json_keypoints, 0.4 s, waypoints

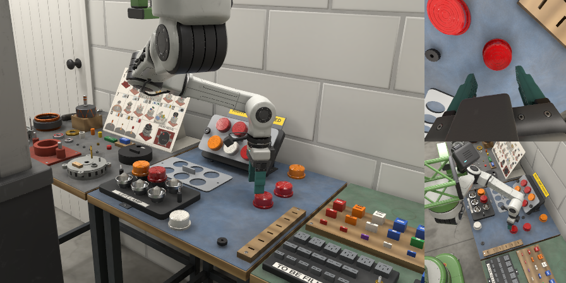R 705 74 67, 0 0 -100, -70 -72 0, 70. Base. Camera -262 -526 613, 73 58 -35, 63 -78 2
{"arm": {"points": [705.5, 74.1, 187.1, 736.8, 106.6, 67.1, 673.7, 41.9, 67.2]}, "base": [0.0, 0.0, 0.000]}

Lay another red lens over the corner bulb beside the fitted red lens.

{"arm": {"points": [715.6, 51.8, 183.8, 747.2, 84.0, 63.8, 684.0, 19.4, 63.8]}, "base": [0.1, -0.1, 0.000]}
